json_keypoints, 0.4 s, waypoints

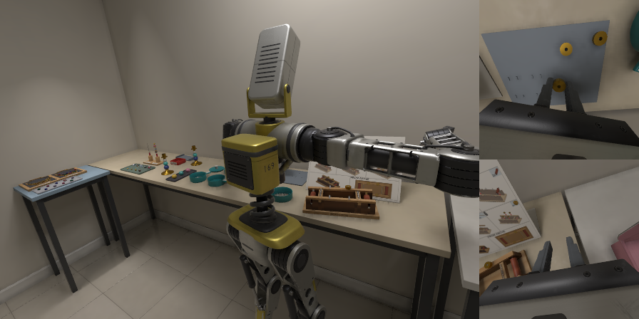R 439 -396 218, 70 12 -70, 18 -98 0, 29. L 504 337 66, 0 0 -100, 8 100 0, 24. Base. Camera -583 -589 592, 60 74 -31, 75 -65 -11
{"right": {"points": [355.3, -411.0, 302.9, 434.9, -372.1, 218.4, 443.6, -420.0, 218.6]}, "left": {"points": [503.8, 336.8, 186.5, 506.0, 359.2, 66.6, 502.6, 315.5, 66.4]}, "base": [0.0, 0.0, 0.000]}

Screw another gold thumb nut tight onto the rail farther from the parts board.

{"right": {"points": [355.2, -411.1, 302.8, 434.9, -372.2, 218.4, 443.5, -420.1, 218.5]}, "left": {"points": [462.3, 222.9, 264.5, 460.2, 233.4, 144.5, 463.7, 212.9, 144.5]}, "base": [-0.1, 0.0, 0.000]}
